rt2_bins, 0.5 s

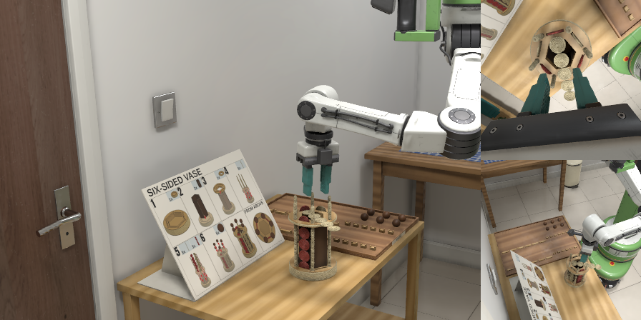R 622 324 234, 5 1 -100, -65 -76 -4, 38. Base. Camera 30 1780 774, 47 -84 -28, -88 -48 -3

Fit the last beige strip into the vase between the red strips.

0 110 141 128 141 83 72 173 128 128 128
